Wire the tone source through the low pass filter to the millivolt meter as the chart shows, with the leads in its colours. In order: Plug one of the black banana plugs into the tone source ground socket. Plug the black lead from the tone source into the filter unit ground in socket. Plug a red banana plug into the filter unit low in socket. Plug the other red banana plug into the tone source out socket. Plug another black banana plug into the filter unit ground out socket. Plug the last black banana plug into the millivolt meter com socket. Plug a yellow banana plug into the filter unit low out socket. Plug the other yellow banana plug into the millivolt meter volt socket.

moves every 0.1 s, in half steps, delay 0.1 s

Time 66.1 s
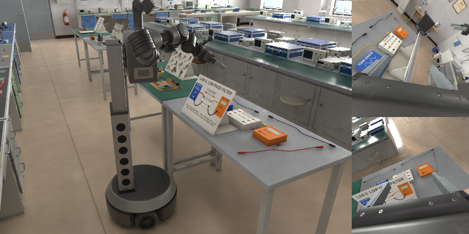C524 R554597631577557528530506405110e459556566 L545622755535544418428457446110e480613855

hold
B500500497
B500500491
B500500481
B500500471
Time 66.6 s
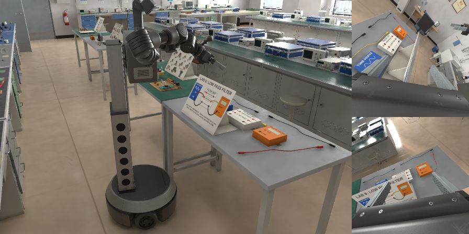C524 R553597629578557526528506404110e458556566 L545622754534544417427457447110e482613854

R498500496 L500500496 B500500461
Re494494503 B500500453
B500500446
L500498498 B500500439
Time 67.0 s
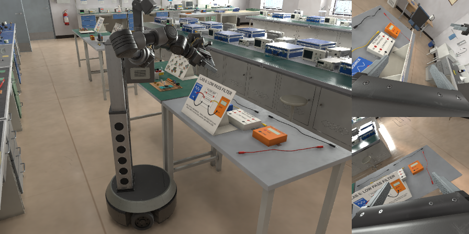C524 R541597614580557517516506402110e441556563 L549622738523544413421457457110e497613847

R498500498 B500500432
B500500428
Re497492504 B500500424
B500500420
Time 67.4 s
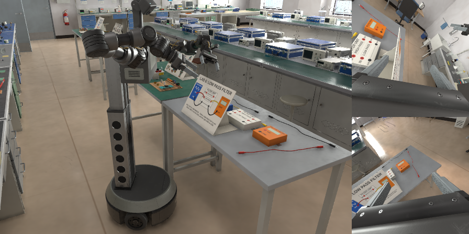C524 R518597592582557500496506400110e410556563 L551622712505544410414457474110e522613830

B500500419
B500500419
L500500500 B500500419
B500500420
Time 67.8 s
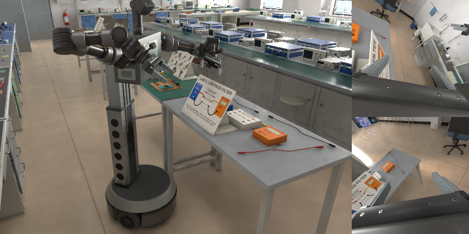C524 R485597573579557480472506404110e374555572 L547622681483544412410457496110e547613803

B500500424
B500500427
B500500433
B500500440
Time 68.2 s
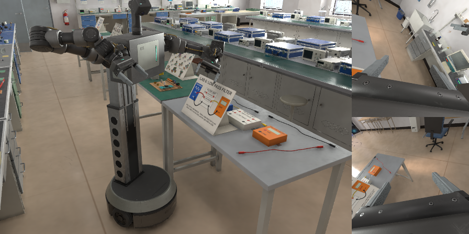C524 R452597562573557462451506413110e342555587 L536622654464544418411457516110e564613772

B500500446
B500500453
R502500502 L500500502 B500500461
Re503504496 L500500504 B500500471
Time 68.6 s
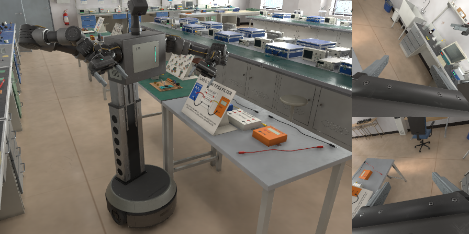C524 R428597560566557452438506422110e323555603 L525622637451544425415457530110e572613748

L502500504 B500500481
R504498500 B500500491
R504498500e503506492 L504500502 B503500497
B509500500
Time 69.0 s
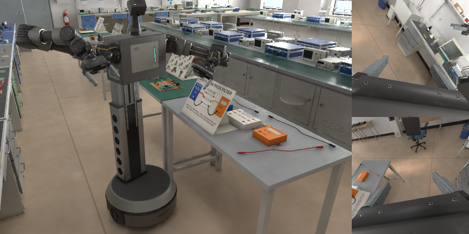C524 R421597560564557448434506425110e316555609 L522622633448544427416457534110e574613739

B519500501
B529500501
B538500500
B545500500
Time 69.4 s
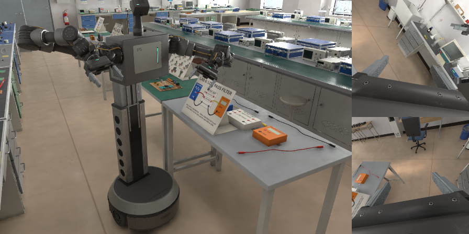C524 R427596554564557448434506425110e321556603 L528622626448544427416458534110e579613734

B552500501
L500500500 B558500501
B563500500
B567500500
